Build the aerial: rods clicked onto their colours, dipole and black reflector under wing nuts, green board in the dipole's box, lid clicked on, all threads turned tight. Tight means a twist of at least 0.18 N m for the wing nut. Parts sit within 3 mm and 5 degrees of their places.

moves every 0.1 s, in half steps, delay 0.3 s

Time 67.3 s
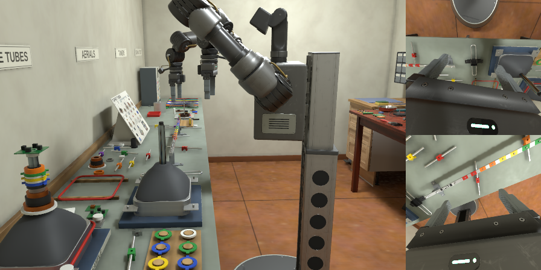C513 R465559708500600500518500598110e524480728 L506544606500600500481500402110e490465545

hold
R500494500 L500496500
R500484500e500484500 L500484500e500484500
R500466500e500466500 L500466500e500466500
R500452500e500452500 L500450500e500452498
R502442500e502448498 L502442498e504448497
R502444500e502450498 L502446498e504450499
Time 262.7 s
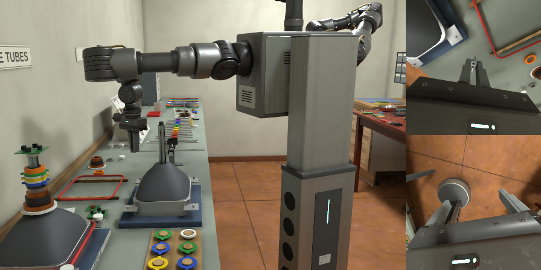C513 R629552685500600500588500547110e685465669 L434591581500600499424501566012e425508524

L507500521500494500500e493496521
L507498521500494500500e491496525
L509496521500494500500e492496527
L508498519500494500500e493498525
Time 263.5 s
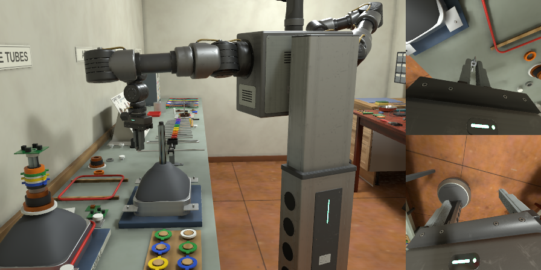C513 R629552684500600500588500547110e685465669 L438591589500600500419500559012e422510532

L566500599500466500500e493480630
Re500500500 L574498597500466498500e504466636
L579498587500466498500e515454633
L576500585500466500500e525450634
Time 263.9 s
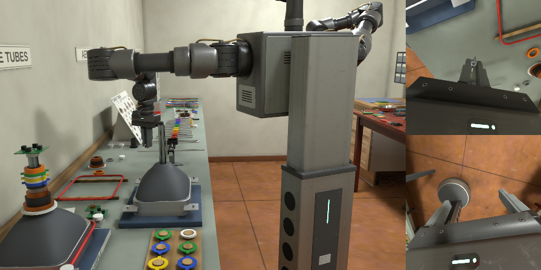C513 R629552684500600500588500547110e685465669 L445591601500600500411500546012e421509546

L552500596500466500500e532460623
L527504604500466500500
L511514598500470500500
L506522579502474500500
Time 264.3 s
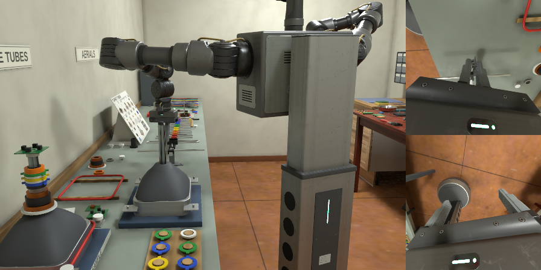C513 R629552684500600500588500547110e685465669 L460591620500600500403500524012e423501574

L503530553502480500500
L502534531502486500500
L500532512502492500500
L499524504502496500500
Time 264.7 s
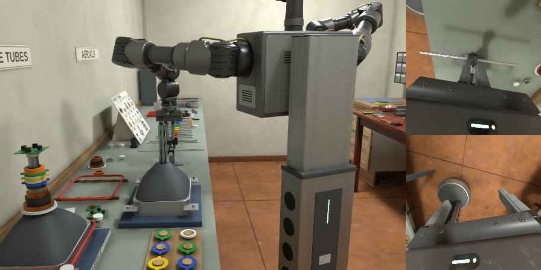C513 R629552685500600500588500547110e685465669 L463594638500600499400500503012e430500592

L498514500
L500508498
L500504498
hold
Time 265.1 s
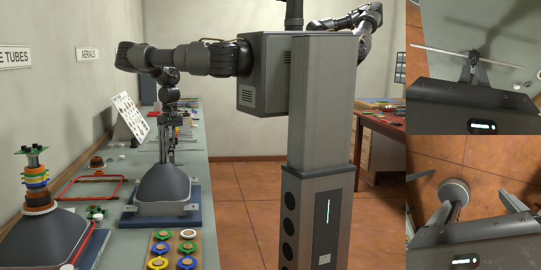C513 R629552684500600500588500547110e685465669 L463600641500600500400500498012e432504596

hold
L500500500
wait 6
L500502500
L500504500
L500504500
L500504500
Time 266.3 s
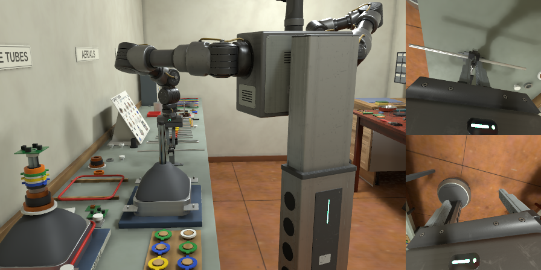C513 R629552684500600500588500547110e685465669 L463601641500600500400500498012e431505596

L500506500
L500508500
L500508500
L500508498
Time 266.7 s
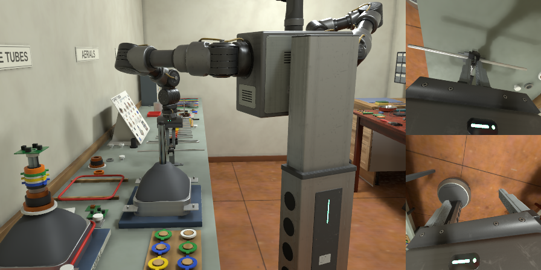C513 R629552684500600500588500547110e685465669 L463602641500600500400500498012e432506596

L500506498
hold
hold
hold
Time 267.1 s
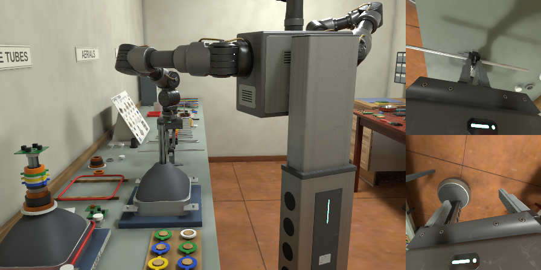C513 R629552684500600500588500547110e685465669 L463603641500600501400500498012e432507596

L500500498498500500513
hold
hold
hold
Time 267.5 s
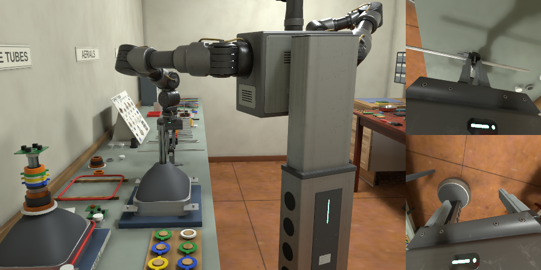C513 R629552684500600500588500547110e685465669 L463604641500600501400500498012e432507596

hold
L500502502
L499506504500500498475
hold
L500502502500500500500
hold
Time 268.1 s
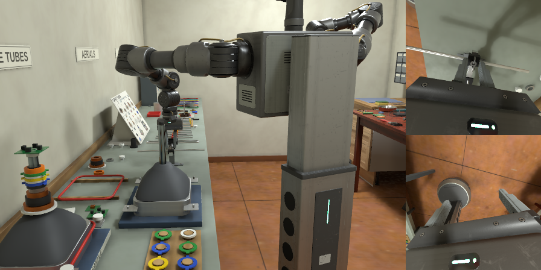C513 R629552684500600500588500547110e685465669 L463604641500600500400500498025e432507597

hold
hold
L502500500500506500500
L500500500500544500500e503490504
L500500500500584500500
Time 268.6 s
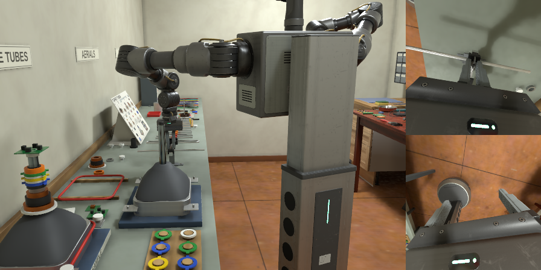C513 R629552684500600500588500547110e685465669 L463605641501600500400501498013e432508597

L500500500500608500500
L500500500500610500500e503484506
L500500502500612500500
L500500502500612500500
